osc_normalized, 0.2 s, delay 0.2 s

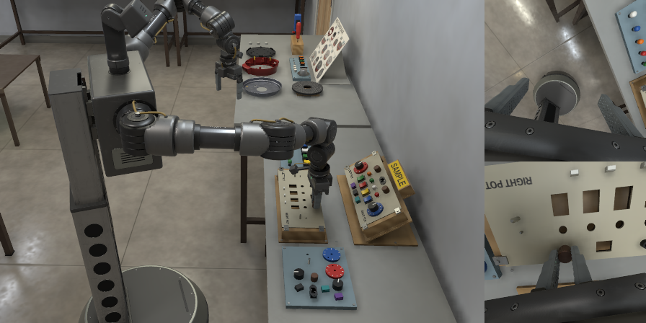R 633 -272 70, 1 0 -100, 20 98 0, 20. L 481 283 268, 0 0 -100, 47 -88 0, 110. Camera 1 -1415 1069, 25 80 -54, 95 -30 0

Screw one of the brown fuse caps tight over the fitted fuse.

[0.000, 0.000, 0.000, -0.002, 0.002, 0.062, 0.37, 0.000, 0.000, 0.000, 0.000, 0.000, 0.000, -1.00]
